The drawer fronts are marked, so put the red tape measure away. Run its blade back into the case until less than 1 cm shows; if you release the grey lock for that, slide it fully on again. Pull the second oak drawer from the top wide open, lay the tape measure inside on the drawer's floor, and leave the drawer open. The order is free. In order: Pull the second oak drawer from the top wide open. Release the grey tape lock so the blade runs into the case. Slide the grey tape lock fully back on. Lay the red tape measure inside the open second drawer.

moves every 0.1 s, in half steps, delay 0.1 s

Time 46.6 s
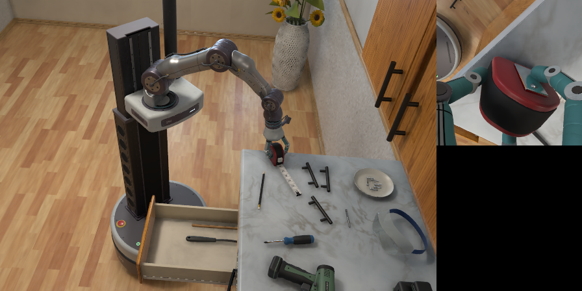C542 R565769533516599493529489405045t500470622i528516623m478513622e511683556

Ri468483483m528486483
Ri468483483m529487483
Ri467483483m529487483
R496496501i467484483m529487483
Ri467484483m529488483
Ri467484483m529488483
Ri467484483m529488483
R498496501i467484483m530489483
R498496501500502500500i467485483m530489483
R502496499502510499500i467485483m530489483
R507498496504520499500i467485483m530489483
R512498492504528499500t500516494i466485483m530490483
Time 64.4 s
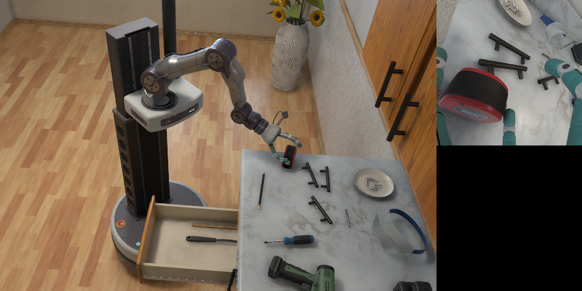C542 R579757525584540463468480407095t500428622i540523623m462522623e510682555

R501512504m489506499
R501504502
R499492496504502499500t500499500
R500480492502502501500
R498470486500500508500m492505499
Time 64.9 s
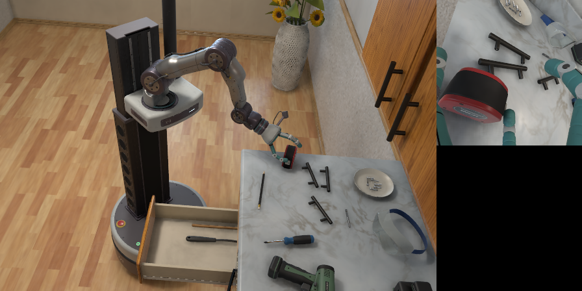C542 R579756524583541463468480407099t500428622i540523623m458524622e510682555

R496472487501500510500m501500501
R494484493m504498501
R497494497501500502500t500501500m505497501
R498498499
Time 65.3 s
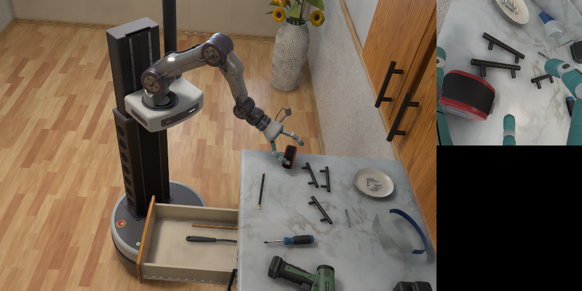C542 R579752522581545462469479407103t500427622i540523623m453527622e507678555

Rt500501500
R496498501503500503500t500514501i504503500m500500501
R498496501507500510500t500516501m499500500
R499492502514502519500t500517500
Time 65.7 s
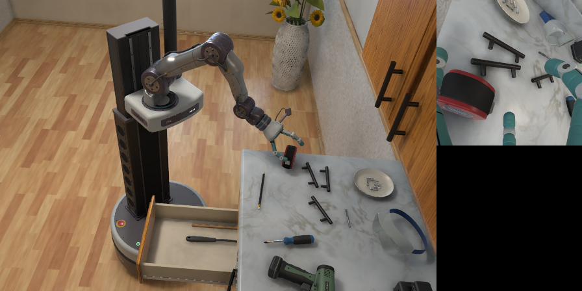C542 R579752522580547463469479407098t500431623i541524623m456526623e506677556

R497490505520504526500t500502500i497498500m504498500
R497490505523504529500t500505501i489493500m512493500
R497490505523504531500t500501500i499500500m501499500
R500496506521504531500t500504500i505503500m496502500
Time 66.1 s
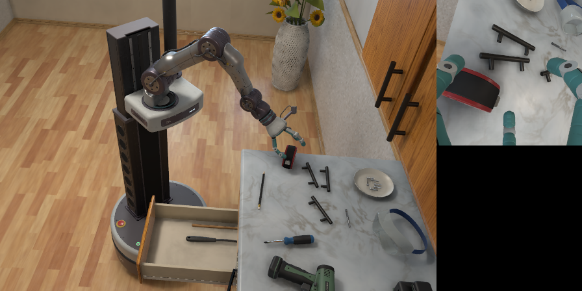C542 R579751523570563468470485406086t500444623i540523623m459524623e504673557

R498510509521504531500
R499526513521504531500
R500536515522504533500
R500542516520504534500
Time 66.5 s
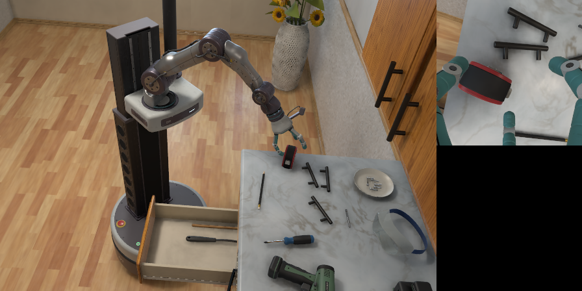C542 R579753526553582477470492405090t500448623i545526624m456525623e506675557

R500542516519504532500
R500538516517504531500
R500534515514504527500
R499526511512504522500
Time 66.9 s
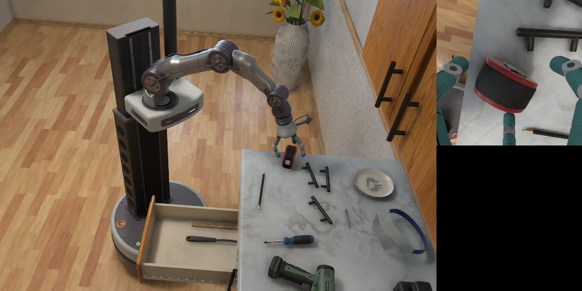C542 R580762529532594487468497405090t500448623i545526623m455526623e513686556

R498518507508502514500
R497510505505500509500
R497504503
hold
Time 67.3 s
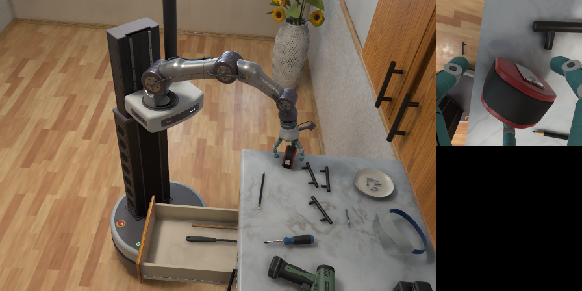C542 R580766531520598492467499406090t500448623i545526623m455526623e517694555

hold
R496498499
hold
Rt500513500i491495500m510494500
hold
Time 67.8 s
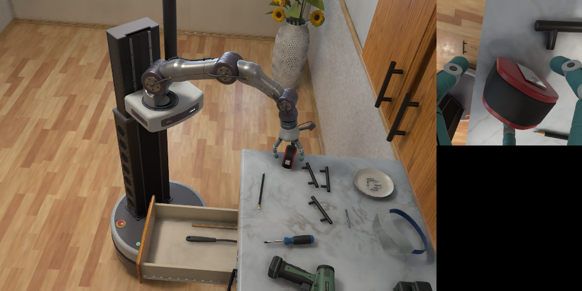C542 R580767531519598492467499406090t500448623i545526623m455526623e517694555

Ri491495500m510494500
Rt500504500i490494500m510494500
Rt500502500i490494500m510494500
Rt500504500i490494500m510494500
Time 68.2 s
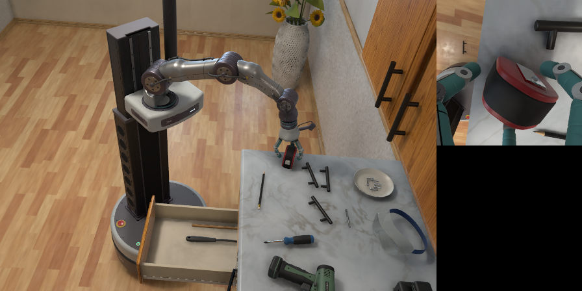C542 R580767531519598492467499406065t500461623i535520624m467519623e517694555

Rt500512500i489494500m511494500
Rt500512500i500500499m505497500
Rt500513499i501501499m500500499
Rt500504498i489494496m509495496
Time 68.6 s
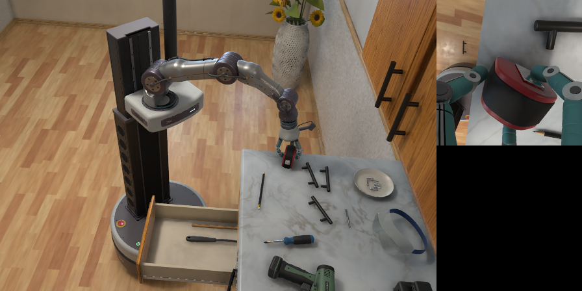C542 R580767531519598492467499406047t500470624i528516624m475514624e517694555

Rt500510495i476486491m521488491
Rt500517492i467481484m530483484
Rt500518492m529484483
Rt500516493i469483484m529484483
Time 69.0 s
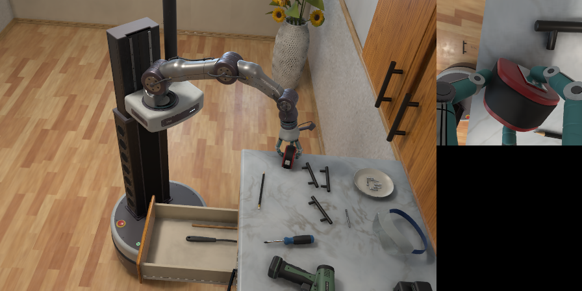C542 R580767531519598492467499406042t500475622i527515623m476514623e517694555

Ri469483484m530484483
Ri469483484m530484483
Ri469483484m530484483
Ri469483484m530484483
Ri469484484m530484483
R497498497i469484484m530485483
Ri468484484m530485483
Ri468484484m530485483
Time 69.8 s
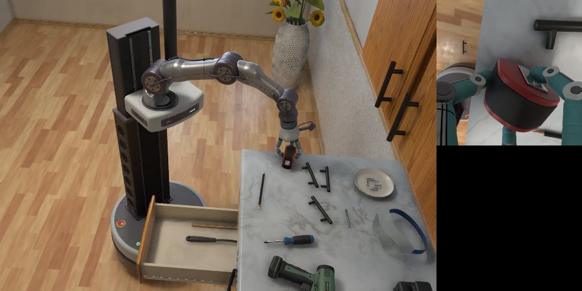C542 R580767531519598492467499406042t500475622i526515623m476514623e517694555

Ri468484484m530485483
Ri468484484m531485483
R496496499i468485484m531485483
R493478498498502494500i468485484m531486483
R487454497497502488500i468485484m531486483
R461434488494506485500t500515494i468485484m531486483
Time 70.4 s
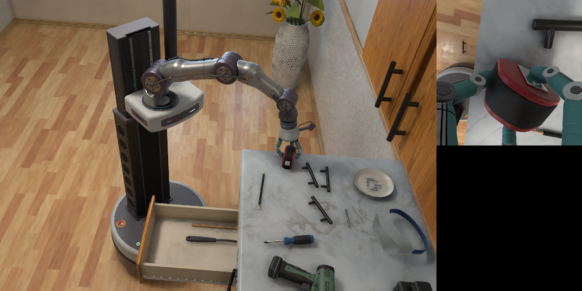C542 R579766530520598492467499406041t500475621i526515623m477514623e517693555

R435426476493510483500i468485484m531486483
R411446462494516485500i467485483m531486482
R396474454495520489500i467485483m531486482
R388494448496522493500i467486483m531486482
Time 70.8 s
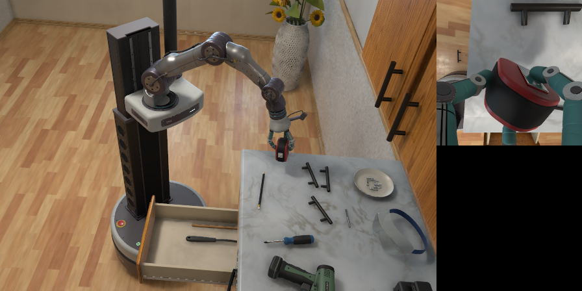C542 R569753526530594485460499408041t500475621i526515623m477514623e505675556

R388496446496524493500i467486483m531487482
R388496446496526493500i467486483m532487482
R386496447494526493500i467486483m532487482
R386496447495528495500t500514494i467486483m532487482
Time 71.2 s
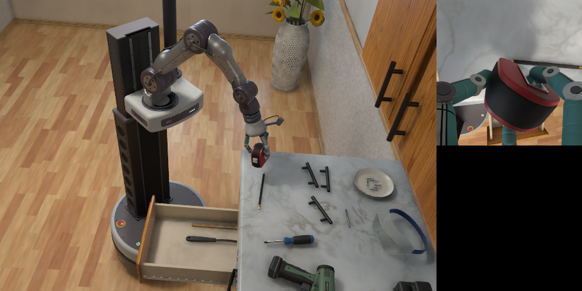C542 R547752516533592477445499417041t500475621i526515623m477514623e491665554

R385498445495530495500i467486483m532487482
R385500445495532495500i467486483m532487482
R387506444495532495500i467486483m532487482
R395526444495530497500i466486483m532487482
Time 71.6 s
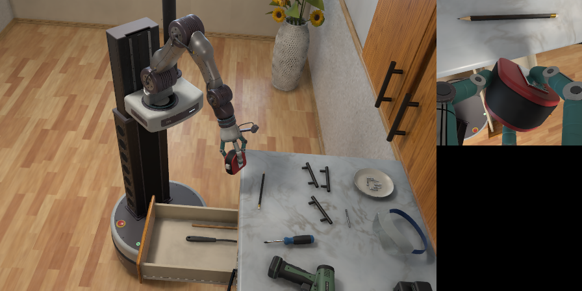C542 R525752506531589467429499430041t500475621i526515623m477514623e481660552

R406552445498528501500t500514495i466486483m532487482
R428580449503522503500i466486483m532487482
R451600458505516505500i466487483m533487482
R469612463508510506500i466487483m533487482
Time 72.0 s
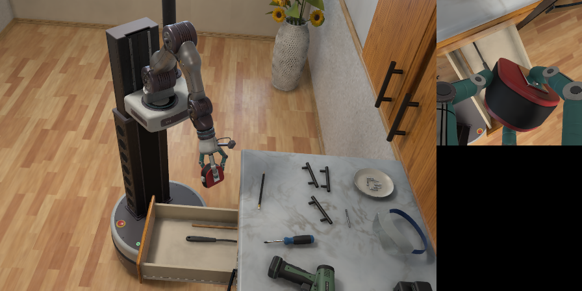C542 R508762495525588460417499445041t500475622i526515623m477514623e477664543

R479614469510508506500i467487483m533487481
R482616472510506506500i467487483m533487481
R482616474510506506500t500513495i466487483m533487481
R484616473509506504500i466487483m533487481
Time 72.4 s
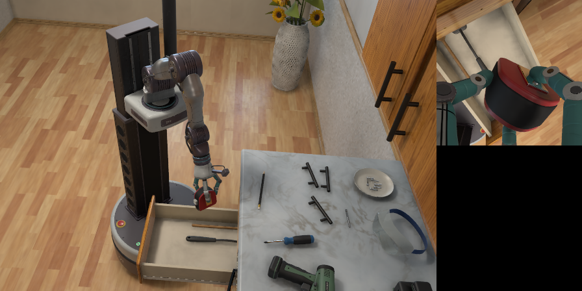C542 R504785488519591464413499450041t500475622i526515623m477514623e483680527

R484616473509506504500i467487483m533488481
R483616478509506504500i467488483m533488481
R482616480509504504500i466488483m533488481
R479616485509504504500i466488483m533488481
